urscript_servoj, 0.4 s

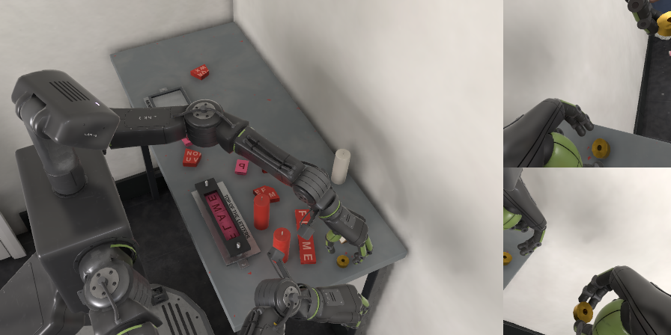R joints 107 90 -102 131 49 -66 59, 441 -383 110, 23 -10 -97, 95 -17 25, 21, tips 15 29 124, 24 66 125, 6 65 124, -10 43 56, -22 42 51. L joints 91 -16 -94 50 78 -53 25, 546 -230 47, 0 0 -100, -71 71 0, 43, tips 15 -18 124, 24 -76 125, 6 -76 125, -10 -40 66, -22 -39 60. Torso joints 294. Base. Camera 78 -719 1116, 27 59 -76, 91 -42 0
servoj([1.8653, 1.5717, -1.7721, 2.2901, 0.8598, -1.1488, 1.0264]) # right
rq_move(199) # right
set_thumb([0.015, 0.029, 0.124]) # right
set_index([0.024, 0.066, 0.125]) # right
set_middle([0.006, 0.065, 0.124]) # right
set_ring([-0.010, 0.043, 0.056]) # right
set_little([-0.022, 0.042, 0.051]) # right
servoj([1.5868, -0.2735, -1.6381, 0.8645, 1.3686, -0.9272, 0.4424]) # left
rq_move(140) # left
set_thumb([0.015, -0.018, 0.124]) # left
set_index([0.024, -0.076, 0.125]) # left
set_middle([0.006, -0.076, 0.125]) # left
set_ring([-0.010, -0.040, 0.066]) # left
set_little([-0.022, -0.039, 0.060]) # left
set_torso([0.294])
set_base([0.000, 0.000, 0.0000])

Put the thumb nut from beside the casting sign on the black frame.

servoj([1.8654, 1.5684, -1.7706, 2.2926, 0.8595, -1.1527, 1.0304]) # right
rq_move(237) # right
set_thumb([0.017, 0.057, 0.113]) # right
set_index([0.022, 0.051, 0.120]) # right
set_middle([0.006, 0.051, 0.119]) # right
set_ring([-0.010, 0.044, 0.055]) # right
set_little([-0.021, 0.041, 0.052]) # right
servoj([1.5826, -0.2705, -1.6417, 0.8727, 1.3616, -0.9240, 0.4507]) # left
rq_move(139) # left
set_index([0.024, -0.076, 0.126]) # left
